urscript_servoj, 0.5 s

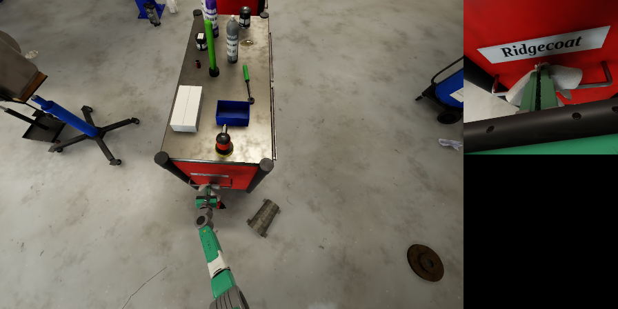R joints -41 -8 6 62 -91 -24 -71, 393 152 727, 84 9 -53, 10 -99 -1, 4. Torso joints 363. Base. Camera 256 4 1651, 36 2 -93, 7 -100 0
servoj([-0.7229, -0.1411, 0.1127, 1.0793, -1.5882, -0.4147, -1.2453])
rq_move(247)
set_torso([0.363])
set_base([0.000, 0.000, 0.0000])

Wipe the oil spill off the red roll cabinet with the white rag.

servoj([-1.0172, -0.4760, 0.3566, 1.4714, -2.0623, -0.1989, -0.8014])
rq_move(255)
